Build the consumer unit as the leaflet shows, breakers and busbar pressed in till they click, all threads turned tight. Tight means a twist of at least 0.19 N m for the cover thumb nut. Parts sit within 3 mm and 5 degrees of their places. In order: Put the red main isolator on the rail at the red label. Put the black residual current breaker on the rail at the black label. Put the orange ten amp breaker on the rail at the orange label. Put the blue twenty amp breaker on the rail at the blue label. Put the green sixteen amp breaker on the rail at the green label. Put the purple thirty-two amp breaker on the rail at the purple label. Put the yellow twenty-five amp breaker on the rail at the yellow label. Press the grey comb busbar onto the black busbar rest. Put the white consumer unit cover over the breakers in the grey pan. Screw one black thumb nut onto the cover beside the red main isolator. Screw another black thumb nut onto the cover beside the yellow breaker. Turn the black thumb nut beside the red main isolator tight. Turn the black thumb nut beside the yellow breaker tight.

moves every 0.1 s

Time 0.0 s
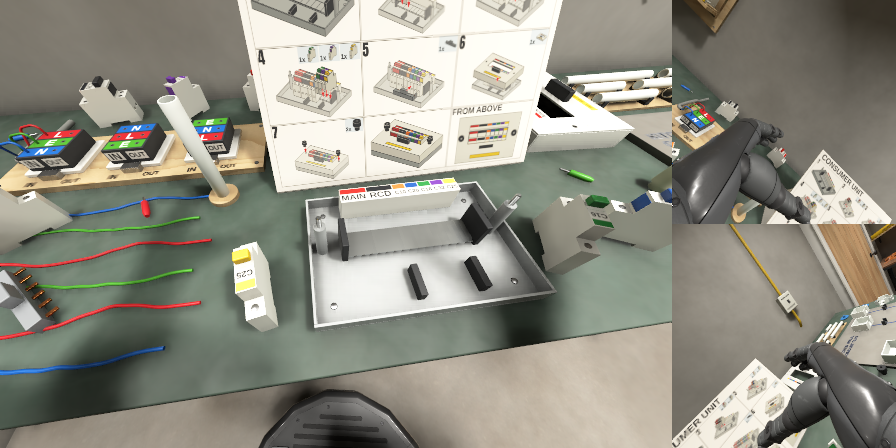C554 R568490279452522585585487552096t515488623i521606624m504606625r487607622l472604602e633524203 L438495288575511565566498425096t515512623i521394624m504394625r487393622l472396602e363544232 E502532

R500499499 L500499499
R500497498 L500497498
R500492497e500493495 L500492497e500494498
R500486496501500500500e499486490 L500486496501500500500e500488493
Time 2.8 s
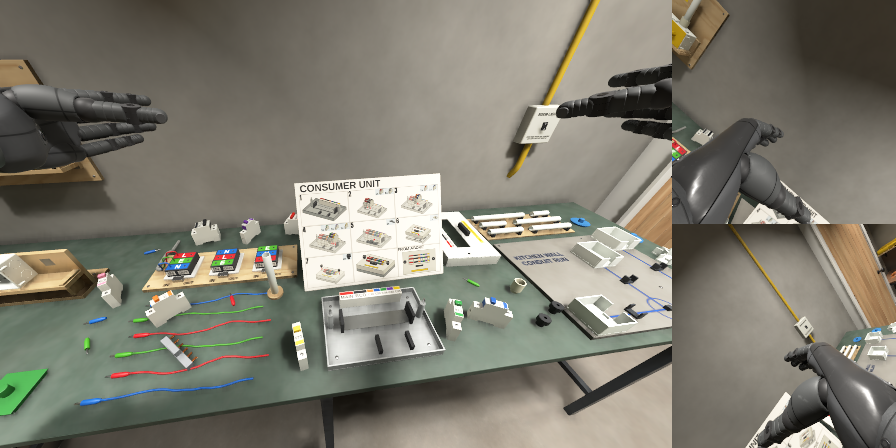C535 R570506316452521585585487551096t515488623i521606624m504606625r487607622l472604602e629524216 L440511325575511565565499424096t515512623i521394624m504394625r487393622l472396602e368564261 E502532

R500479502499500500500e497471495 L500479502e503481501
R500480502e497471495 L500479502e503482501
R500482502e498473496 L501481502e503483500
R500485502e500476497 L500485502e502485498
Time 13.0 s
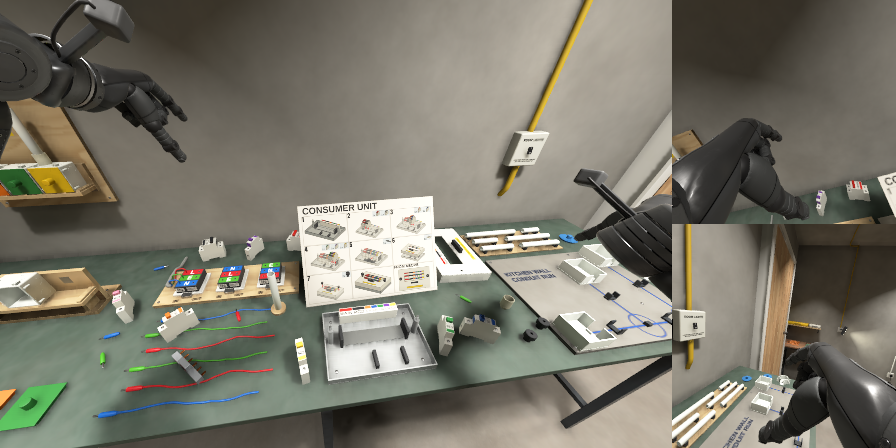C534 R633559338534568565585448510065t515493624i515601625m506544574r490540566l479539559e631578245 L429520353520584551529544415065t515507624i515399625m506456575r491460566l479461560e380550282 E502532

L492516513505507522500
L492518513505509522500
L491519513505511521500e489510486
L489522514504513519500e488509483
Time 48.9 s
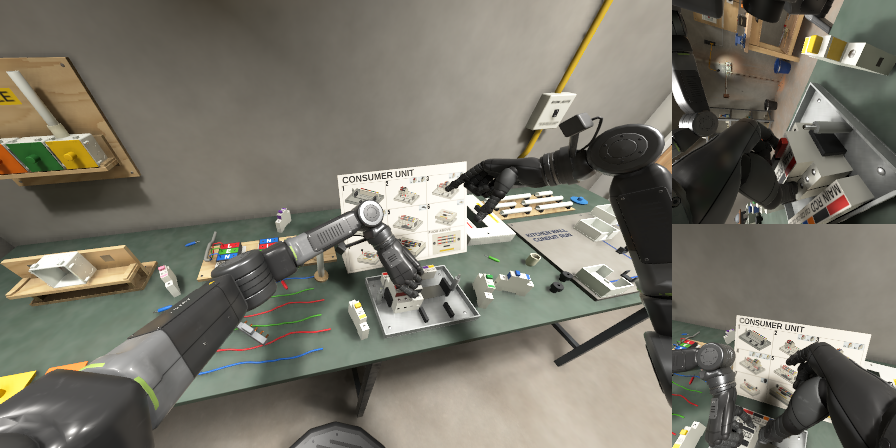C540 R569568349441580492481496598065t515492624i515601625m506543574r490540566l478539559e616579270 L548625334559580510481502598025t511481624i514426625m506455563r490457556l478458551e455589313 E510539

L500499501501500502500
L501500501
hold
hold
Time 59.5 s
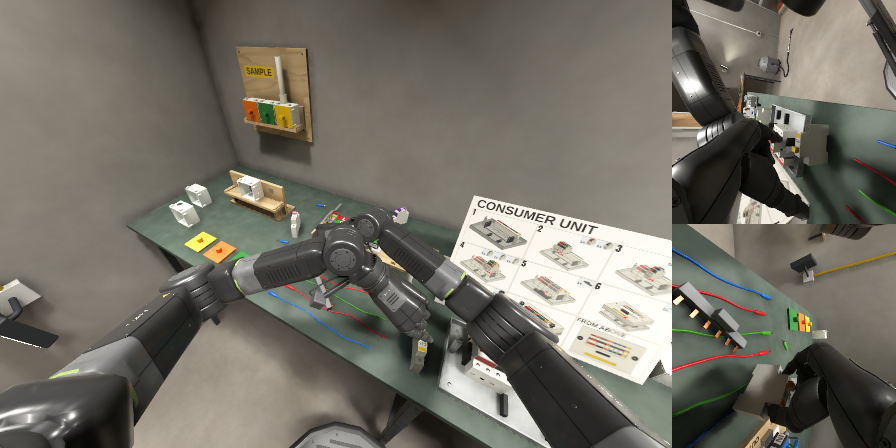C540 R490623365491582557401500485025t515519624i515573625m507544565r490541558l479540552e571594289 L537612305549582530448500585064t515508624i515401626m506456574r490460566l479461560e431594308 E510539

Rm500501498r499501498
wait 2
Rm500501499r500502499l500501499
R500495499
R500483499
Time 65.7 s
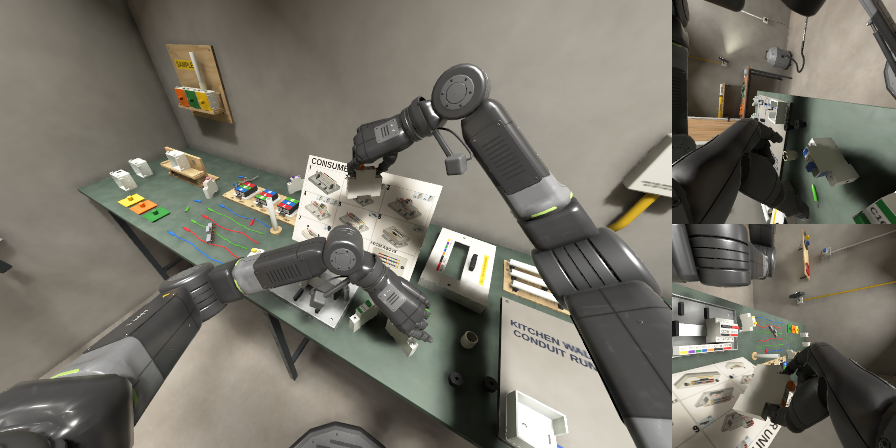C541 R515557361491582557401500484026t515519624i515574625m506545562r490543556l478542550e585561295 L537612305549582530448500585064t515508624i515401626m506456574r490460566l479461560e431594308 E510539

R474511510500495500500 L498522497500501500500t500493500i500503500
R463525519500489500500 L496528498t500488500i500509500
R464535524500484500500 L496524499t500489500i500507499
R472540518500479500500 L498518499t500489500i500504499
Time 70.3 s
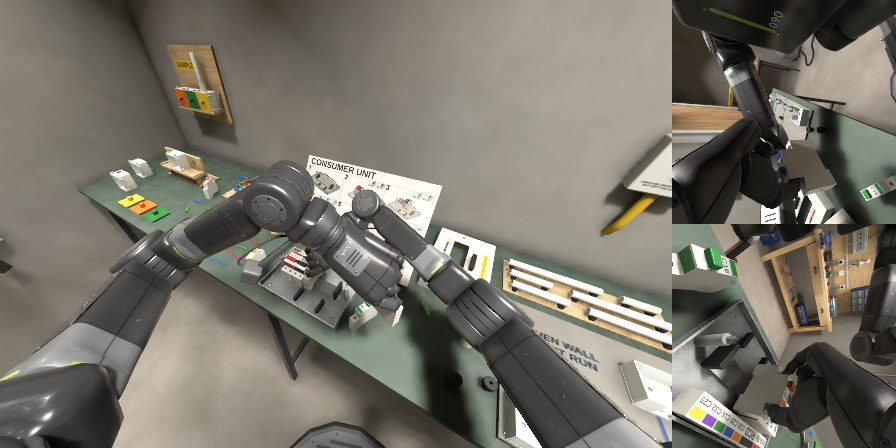C540 R484619345450582529449500414026t514519624i515574625m506545562r490543556l478542550e562589293 L516576301544582537436500577025t515480624i516426625m507455562r490458556l478458551e418577312 E510539

L465447516500479501500
L467453522500477501500
Rt502516497 L471461526500476500500
L475467528500475500500
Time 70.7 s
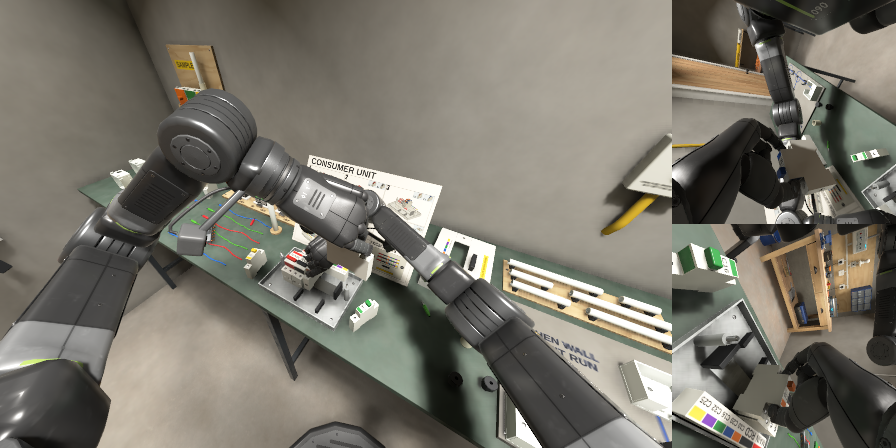C540 R484619345450582529449500414026t515519624i515574625m506545562r490543556l478542550e562589293 L504560309532582547417500556025t515480624i516426625m507455562r490458556l478458551e409563311 E510539

L478474527500475500500
L480477527500475500500
L482480527501475500500
L483482527501475501500
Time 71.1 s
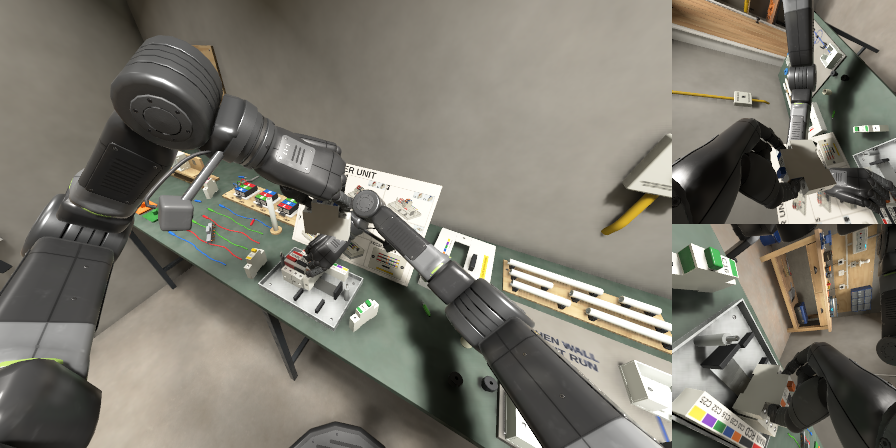C540 R484619345450582529449500414026t515519624i515573625m506545562r490543556l478542550e562589293 L494550322513582556402500521025t515480624i516426625m507455562r490458556l478458551e404555309 E510539

L484485527500475501500
L484486527500475500500
L484487527501475500500
L484488527501476500500
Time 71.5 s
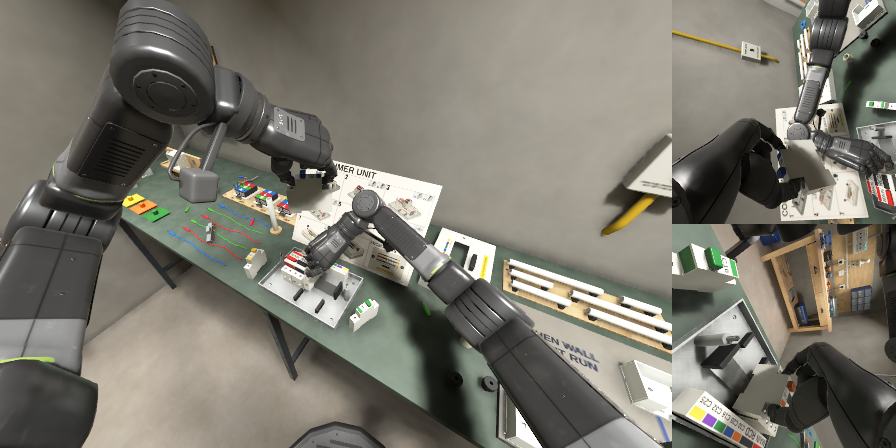C541 R484619345450582529449500414026t515519624i515573625m506545562r490543556l478542550e562589293 L486545334493582557401500487025t515480624i516426625m507455562r490458556l478458551e403549308 E510539

L485489527501476500500
R500498499500499500500 L485490527501476500500
L484491528500475501500
L483492529500475501500
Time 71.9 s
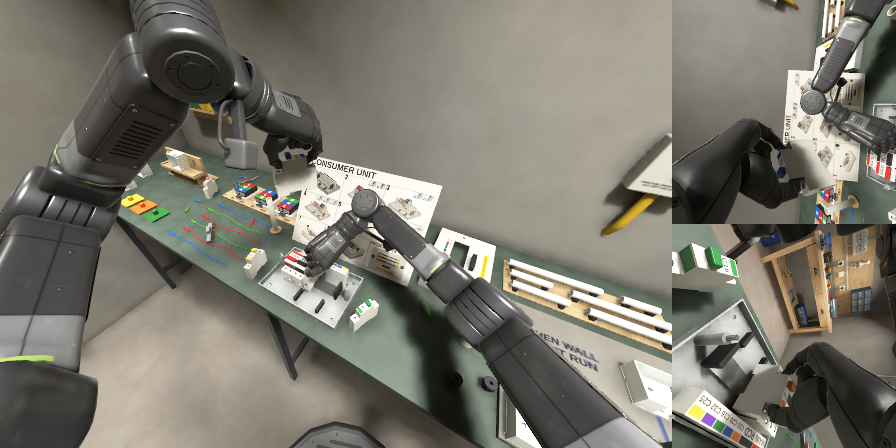C540 R484619345450582528450500413026t515519624i515573625m506545562r490543556l478542550e561588293 L479542345475582551410500456025t515480624i516426625m507455562r490458556l478458551e405545309 E510539

R501499499 L482493529501475501500
L479495530501475500500e503490500
L476496531501475500500
L473499533501476500500
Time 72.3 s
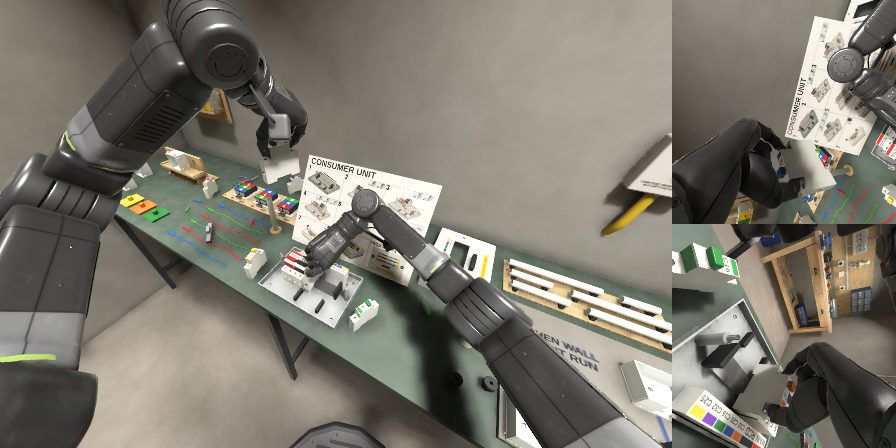C541 R484619345450582528450500413026t515519624i515573625m506545562r490543556l478542550e561588293 L469541357459582540431500428025t515480624i516426625m507455562r490458556l478458551e407541309 E510539

L470503533501476501500
L465507532500476500500
L457515528500476500500
L449524521501476500500
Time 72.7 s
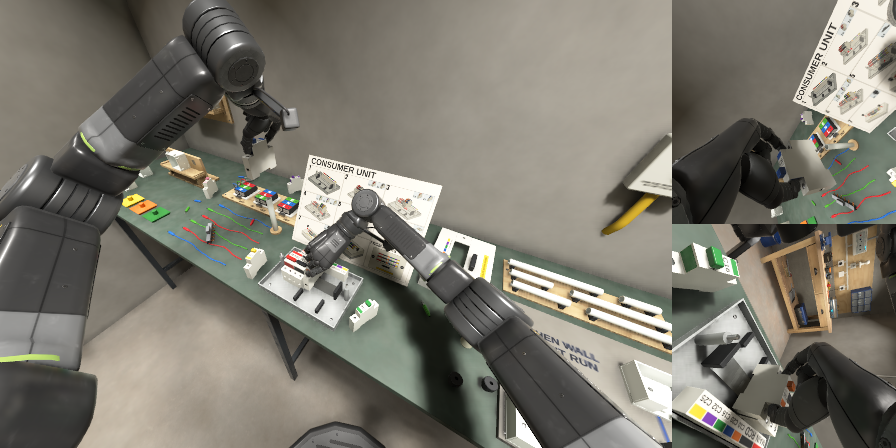C541 R484619345450582528450500413026t515519624i515573625m506545562r490543556l478542550e561588293 L456544368450582526454500411025t515480624i516426625m507455562r490458556l478458551e406542309 E510539

L446532510501478501500
L448537497500482501500
L457535488500486501500e469518480
Rt500516497 L468528485500490500500e474511481
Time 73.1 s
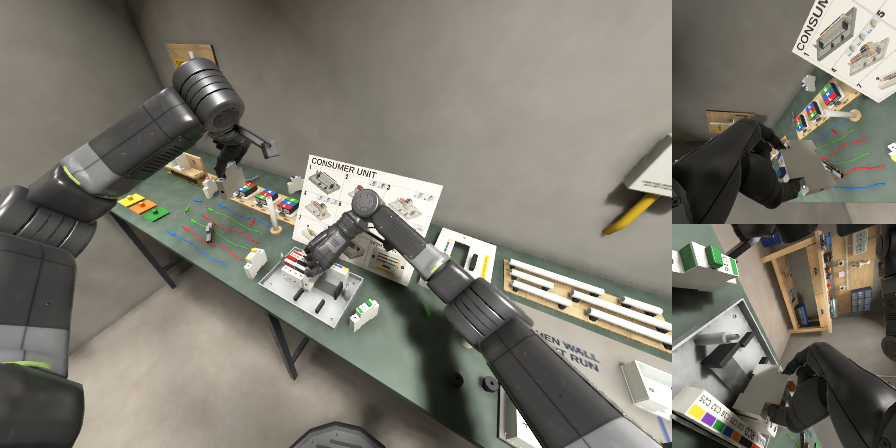C541 R484619345450582528450500413026t515519624i515573625m506545562r490543556l478542550e562588293 L435558369444582512478500402025t515480624i516426625m507455562r490458556l478458551e396549303 E510539

L483516488500494500500e483507487
L494506494
hold
hold
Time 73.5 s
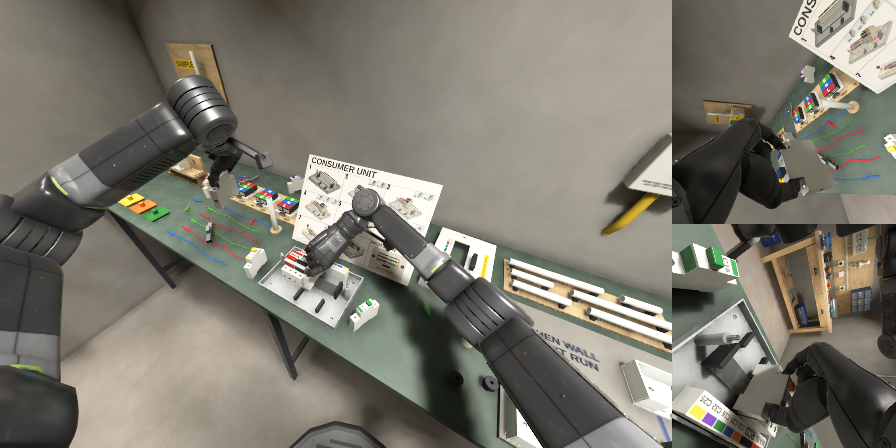C541 R484619345450582528450500413026t515519624i515574625m506545562r490543556l478542550e562588293 L431563366443582509483500401025t515480624i516426625m507455562r490458556l478458551e392550300 E510539

hold
hold
hold
L501498498
L501497498
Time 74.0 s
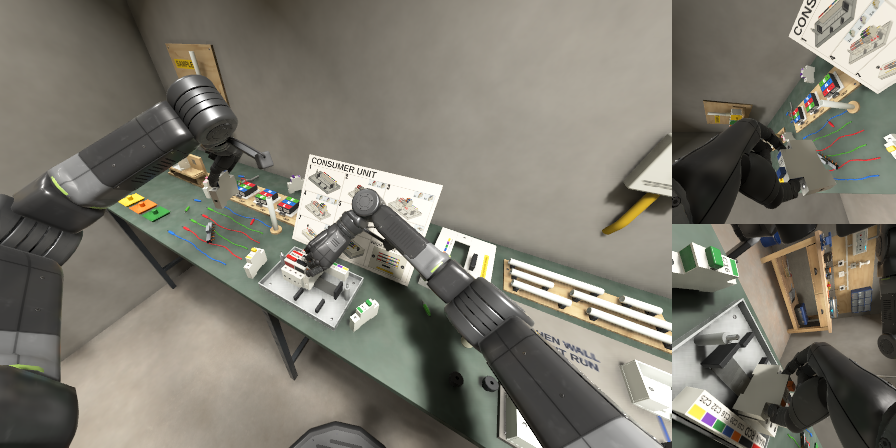C541 R484619345450582528450500413026t515519624i515574625m506545562r490543556l478542550e562588293 L431563366443582509483500401025t515480624i516426625m507455562r490458556l478458551e392550300 E510539

hold
hold
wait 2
R500499499501501500500
R499500500 Lt502485497i501515497r500499500
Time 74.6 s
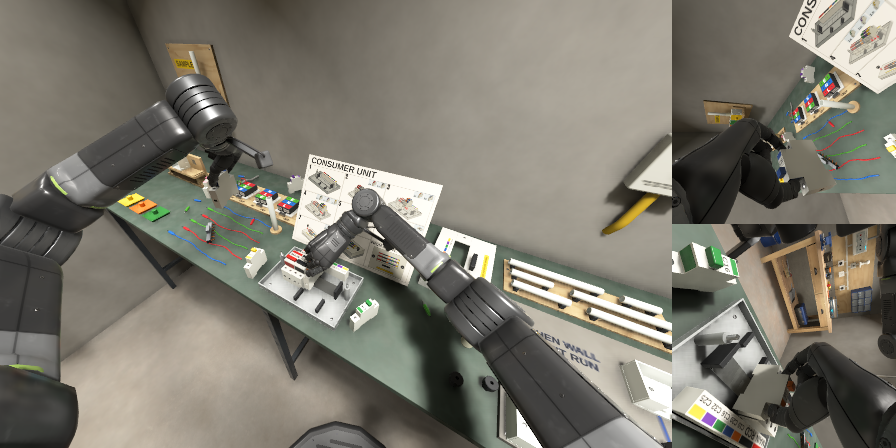C541 R484619345450582528450500413026t515519624i515574625m506545562r490543556l478542550e562588293 L430562366443582509483499401025t515480624i516426625m507455562r490458556l478458551e392550300 E510539

R498501501e498495502
R498501501501501500500e499493503
R499501501e501494502
R500503500e501497501 L501499498
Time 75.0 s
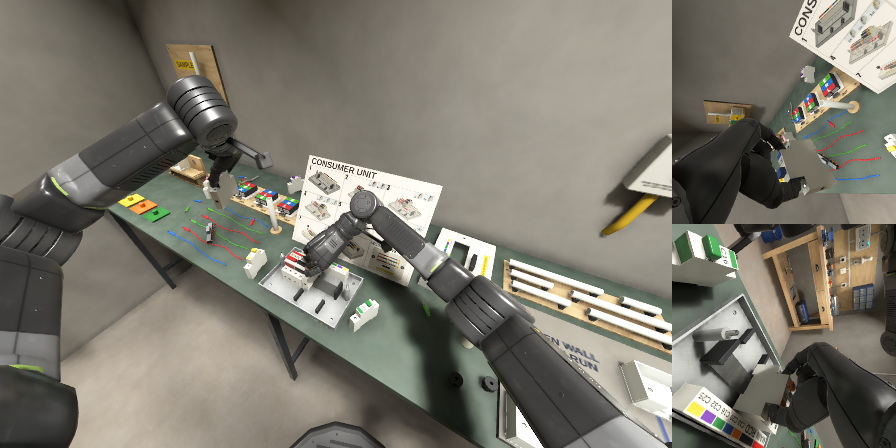C541 R483620346451582530449501414026t515519624i515574625m506545562r490543556l478542550e562587294 L430563366444582509483500401025t517480624i515426625m507455562r490457556l478458551e392550300 E510539

R500504499500500500500
R500504498
R500505498
R501505498
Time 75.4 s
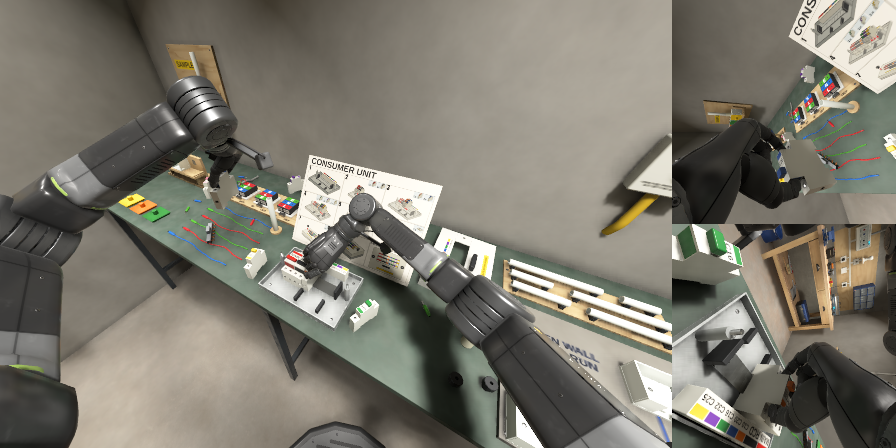C541 R483622346451582530449501414026t515519624i515574625m506545562r490543556l478542550e562587294 L430563366443582509483500401025t517480624i515426625m507455562r490457556l478458551e391550300 E510539

R501505499 Lt500485497
R501505499
R501505499
R501507499
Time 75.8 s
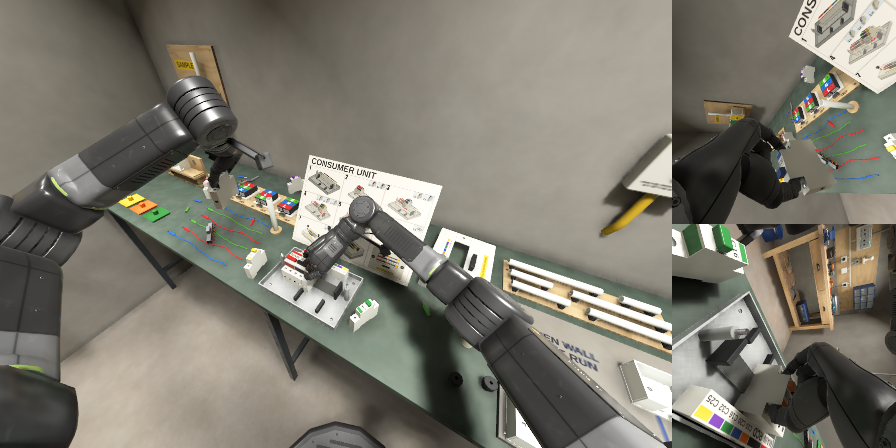C540 R482624346451581531449501414025t514519624i514574625m506545562r490543556l478542550e561588294 L430563366443582509483500401025t516480624i515426625m507455562r490457556l478458551e391550300 E510539

R501509499
R501511499
R501512500
R501514500e498499501
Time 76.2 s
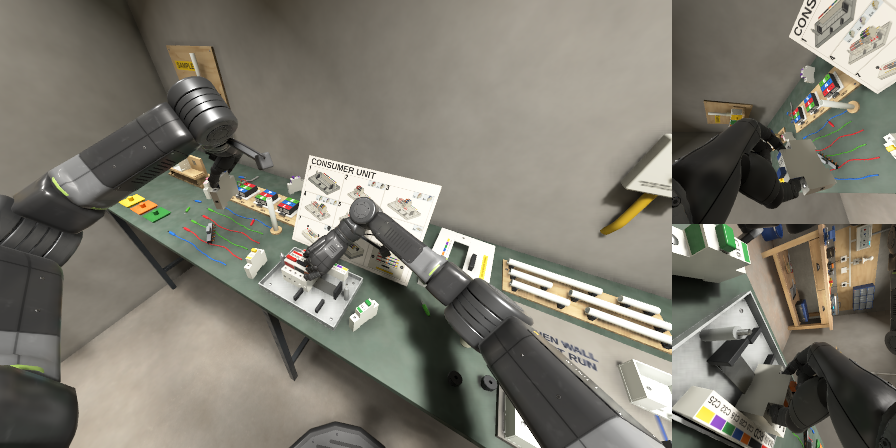C540 R482624347450581531448501414025t512520624i514574625m506545562r490543556l478542550e561589294 L430563366443582509483500401025t516480624i515426625m507455562r490457556l478458551e391551301 E510539

R501516500e499498501 Lt499485497
R501518500e499499501
R501520500
R501522500
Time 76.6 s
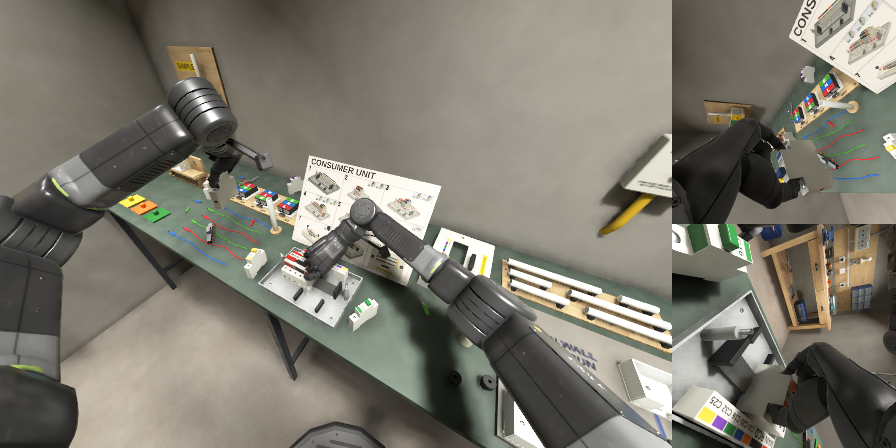C540 R482624347449580531448500414025t512519624i514574625m506545562r490543556l478542550e562587295 L430563367443582509483500401025t515480624i515426625m507455562r490457556l478458551e391551301 E510539

R500500501500500498500
L500500502
hold
R500501499
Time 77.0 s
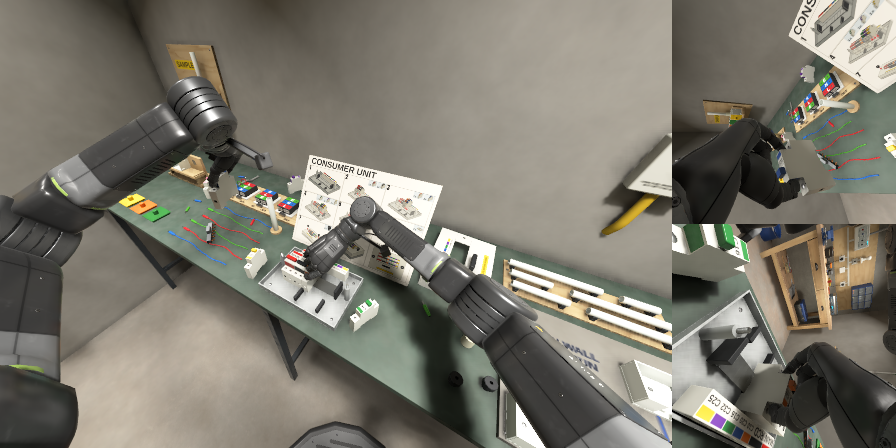C541 R482624347450581530448500414025t514520624i515574625m506545562r490543556l478542550e563587294 L430563366444582509483499401025t515480624i515426625m507455562r490457556l478458551e391551300 E510539

hold
hold
R500499499500499498500
R501498499
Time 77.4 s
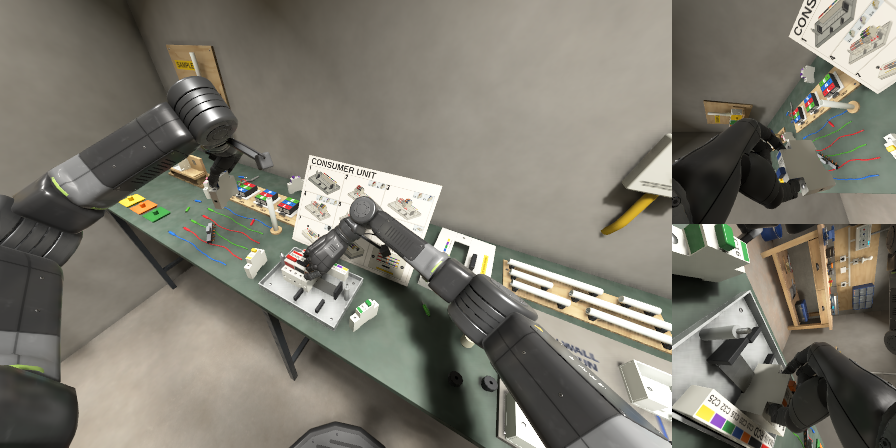C540 R482624347450581530449501414025t514520624i514574625m506545562r490543556l478542550e562586294 L430563366443582509483500401025t515480624i515426625m507455562r490457556l478458551e391551300 E510539

hold
Rt500514497i502484497
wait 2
R501500499t500507499i501492499
R500501499t501500500i501500500
Rt500499500i500501500
R501501499t500499500i500501500
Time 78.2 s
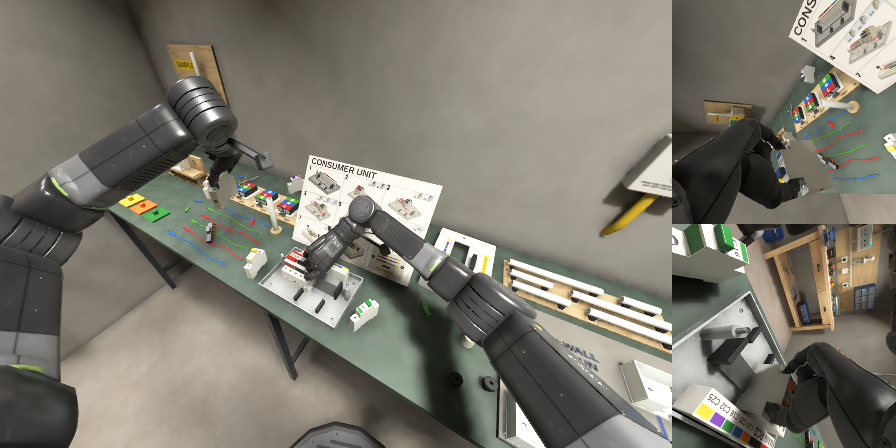C540 R482624347451582530449501414028t515518624i514576625m506545562r490543556l478542550e562586294 L430563366443582509483500401025t515480624i515426625m507455562r490457556l478458551e391550300 E510539

Rt500498500i500502500
R501499499t500497500i500503500
R500495499t500490500i500510500m500499504r500498504l500499503
R501488498t500485500i501517500m500498507
R502473498500501500500t501483500i501518500m500498507r500498507l501498506
